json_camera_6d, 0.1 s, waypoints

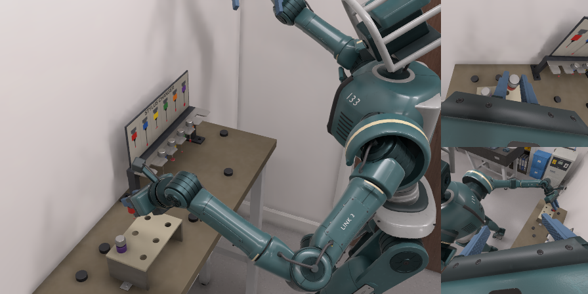R 95 -356 1264, 9 95 -29, -94 -2 -34, 110. L -210 122 1182, -64 16 75, 63 -45 63, 24. Base. Camera 982, 1 -81 -59
{"right": {"position": [0.095, -0.356, 1.264], "rotation": [0.334, -0.298, -0.894, -0.939, -0.018, -0.344], "gripper": 0.110}, "left": {"position": [-0.210, 0.122, 1.182], "rotation": [-0.442, -0.877, -0.187, 0.630, -0.452, 0.632], "gripper": 0.024}, "base": [0.000, 0.000, 0.000]}

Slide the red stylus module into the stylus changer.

{"right": {"position": [0.095, -0.356, 1.265], "rotation": [0.334, -0.298, -0.894, -0.939, -0.018, -0.344], "gripper": 0.110}, "left": {"position": [-0.201, 0.100, 1.188], "rotation": [-0.438, -0.880, -0.184, 0.635, -0.448, 0.630], "gripper": 0.000}, "base": [0.000, 0.000, 0.000]}
